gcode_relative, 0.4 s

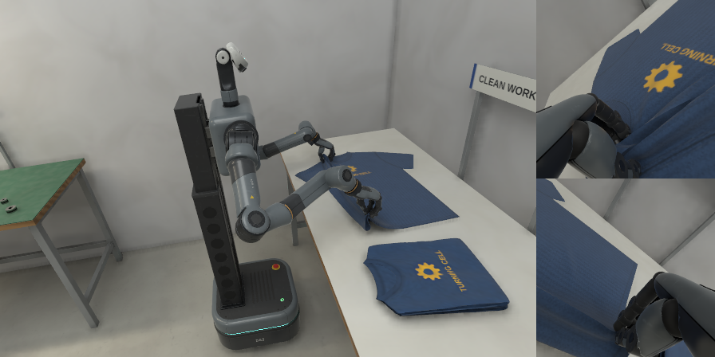R 503 -303 895, 8 1 -100, 100 2 8, 0, tips 15 38 123, 24 50 125, 6 51 124, -13 48 121. L 505 282 818, 0 0 -100, -100 -1 0, 18, tips 17 -27 124, 25 -62 125, 6 -61 125, -14 -62 121. Base. Camera 88 -1242 1655, 5 86 -51, 99 -12 -11

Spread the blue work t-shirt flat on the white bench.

T2 G91 G1 X-1.1 Y-0.1 Z1.1 A0.0 B0.0 C0.0 S0.0
T2 M100 (thumb) 0.0 -6.4 0.3
T2 M100 (index) -0.5 7.7 0.5
T2 M100 (middle) 0.0 5.6 0.3
T2 M100 (ring) 0.5 5.0 0.0
